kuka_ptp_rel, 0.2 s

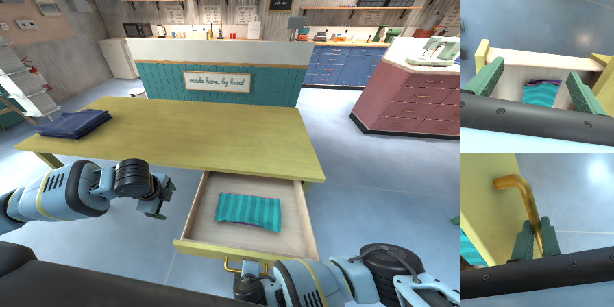R joints 69 17 -110 116 16 -93 21, 287 -31 711, 42 0 -91, -91 1 -42, 12. L joints 72 62 -66 129 56 -85 -27, 413 270 877, 25 -1 -97, 97 -1 25, 90. Torso joints 448. Base. Head 9 43. Camera 172 12 1367, 72 11 -68, 15 -99 0

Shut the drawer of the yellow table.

R: PTP_REL {A1 1.48, A2 -0.06, A3 -0.45, A4 -1.78, A5 -0.14, A6 2.00, A7 0.00}
R: GRIP(8.7)
L: PTP_REL {A1 -0.13, A2 -0.23, A3 -0.14, A4 -0.57, A5 -0.04, A6 0.19, A7 -0.27}
SET_torso({t1 0.9})
SET_base({forward -0.3, left 0.1, turn_left -0.01})
